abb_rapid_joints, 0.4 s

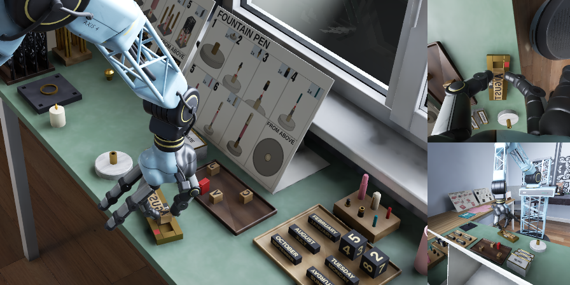R joints 23 46 25 107 -30 36 -142, 689 -43 68, -4 1 -100, -95 30 4, 21, tips 0 -23 176, 30 125 156, 0 21 179, -30 125 156. Torso joints 498. Camera 65 -954 1113, 50 61 -62, 79 -61 4
MoveAbsJ [23.2,46.2,24.9,106.6,-29.9,36.3,-142.2], vmax, fine, tool0;
g_MoveTo 21.2;
Set_thumb [0.0,-23.2,175.9];
Set_index [30.3,125.1,156.4];
Set_middle [0.0,21.3,178.6];
Set_ring [-30.3,125.1,156.4];
Set_torso [497.6];

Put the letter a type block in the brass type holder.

MoveAbsJ [23.1,47.3,24.5,106.6,-30.8,35.4,-142.6], vmax, fine, tool0;
g_MoveTo 6.4;
Set_thumb [0.0,-17.0,174.3];
Set_index [30.3,125.5,156.9];
Set_middle [0.0,10.0,174.9];
Set_ring [-30.3,125.5,156.9];
